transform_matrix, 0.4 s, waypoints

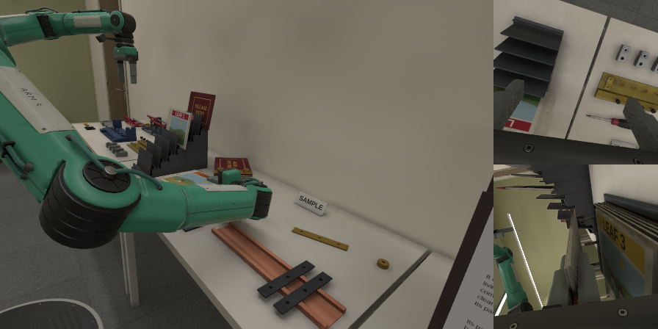R 559 -342 91, 11 99 -10, -1 -10 -99, 5. L 543 197 363, 0 0 -100, 0 100 0, 110. Base. Camera 97 -930 395, 69 66 -31, 71 -71 6
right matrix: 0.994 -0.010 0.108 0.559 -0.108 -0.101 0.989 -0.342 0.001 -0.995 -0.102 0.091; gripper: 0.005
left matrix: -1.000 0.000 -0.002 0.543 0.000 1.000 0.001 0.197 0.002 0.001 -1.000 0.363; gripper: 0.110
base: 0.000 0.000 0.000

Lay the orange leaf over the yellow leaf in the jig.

right matrix: 0.994 -0.019 0.107 0.558 -0.109 -0.101 0.989 -0.343 -0.008 -0.995 -0.103 0.088; gripper: 0.000
left matrix: -1.000 0.000 -0.001 0.543 0.000 1.000 0.001 0.197 0.001 0.001 -1.000 0.363
